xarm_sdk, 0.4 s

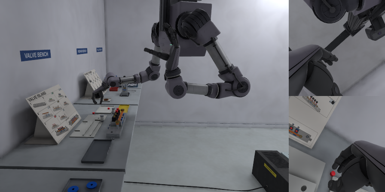R 443 -500 109, 0 1 -100, 89 -45 0, 25, tips 15 27 124, 22 67 126, 5 67 125, -11 40 66, -27 38 59. L 244 277 573, 76 -17 62, 61 -13 -78, 96, tips 15 12 123, 26 -105 124, 5 -106 125, -16 -106 122, -40 -102 103. Base. Camera 519 1078 545, -27 -93 -24, -96 27 1
right.set_servo_cartesian([443.1, -500.1, 109.3, -180.0, -0.7, 63.1])
right.set_gripper_position(223)
right.move_thumb(14.8, 26.8, 124.5)
right.move_index(22.2, 66.8, 125.7)
right.move_middle(5.0, 67.2, 125.4)
right.move_ring(-11.3, 39.9, 65.6)
right.move_little(-27.1, 37.6, 59.2)
left.set_servo_cartesian([244.2, 277.4, 573.2, -51.5, 0.2, -102.7])
left.set_gripper_position(850)
left.move_thumb(15.0, 12.0, 123.1)
left.move_index(25.9, -105.5, 124.4)
left.move_middle(5.0, -106.2, 125.3)
left.move_ring(-16.1, -106.3, 121.7)
left.move_little(-39.7, -102.1, 103.2)
base.move(0.0, 0.0, 0.0)

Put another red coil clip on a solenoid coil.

right.set_servo_cartesian([472.0, -539.7, 101.8, -179.6, -0.1, 47.2])
right.set_gripper_position(226)
right.move_thumb(14.8, 26.5, 124.5)
right.move_index(22.2, 67.1, 125.7)
right.move_middle(5.0, 67.3, 125.5)
right.move_ring(-11.5, 39.9, 65.3)
right.move_little(-27.4, 37.7, 58.8)
left.move_thumb(15.0, 11.9, 123.1)
left.move_index(25.9, -105.4, 124.4)
base.move(-0.1, 0.0, 0.0)
